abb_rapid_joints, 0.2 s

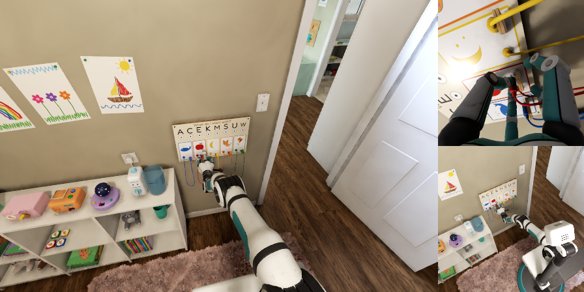R joints -8 93 51 10 -54 -114, 927 83 817, 100 -1 0, 1 95 -31, 33, tips 0 -6 142, 47 -15 147, 29 40 146, -9 17 151, -50 -16 146. Torso joints 702. Base. Head -12 40. Camera 25 169 1668, 75 -16 -64, -21 -98 0
MoveAbsJ [-7.8,92.9,50.9,10.1,-54.1,-113.9], vmax, fine, tool0;
g_MoveTo 32.9;
Set_thumb [0.0,-5.5,141.8];
Set_index [46.6,-15.0,146.8];
Set_middle [28.6,39.7,146.4];
Set_ring [-8.8,16.7,151.0];
Set_little [-50.3,-16.3,146.3];
Set_torso [702.5];
Set_base [0.0,0.0,0.0];
Set_head [-11.9,40.0];

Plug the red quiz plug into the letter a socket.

MoveAbsJ [-7.8,92.7,51.2,10.1,-54.2,-113.8], vmax, fine, tool0;
g_MoveTo 18.1;
Set_thumb [0.0,3.1,136.1];
Set_index [46.8,-14.9,146.7];
Set_middle [28.6,39.9,146.3];
Set_ring [-1.9,1.6,143.5];
Set_little [-50.5,-16.0,146.3];
